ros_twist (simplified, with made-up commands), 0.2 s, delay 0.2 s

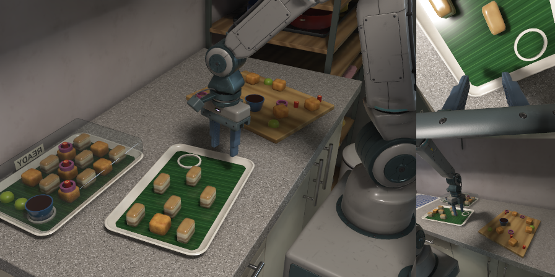R 411 64 77, 0 0 -100, 99 -17 0, 49. Camera -81 850 682, 48 -70 -53, -82 -57 0

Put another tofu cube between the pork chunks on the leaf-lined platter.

twist: {linear: {x: 0.007, y: -0.228, z: 0.000}, angular: {x: 0.00, y: 0.03, z: -0.37}}
gripper: {position: 0.049}
